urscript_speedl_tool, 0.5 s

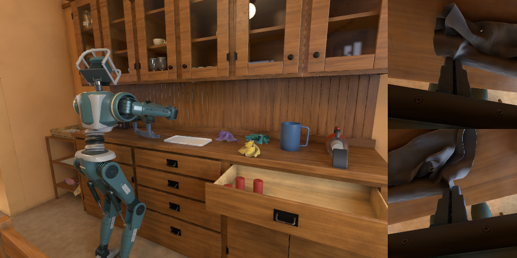R -371 337 1663, -1 100 0, 83 1 -56, 2. L -508 338 1761, 0 100 0, 83 0 -56, 2. Base. Camera 599, -1 20 98, 100 3 0

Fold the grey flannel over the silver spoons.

speedl(in_tool([0.049, 0.000, -0.040, 0.00, 0.00, 0.00]), a=5) # right
rq_move(248) # right
speedl(in_tool([0.048, 0.000, -0.038, 0.00, 0.00, 0.00]), a=5) # left
rq_move(248) # left
set_base([0.000, 0.000, 0.000])
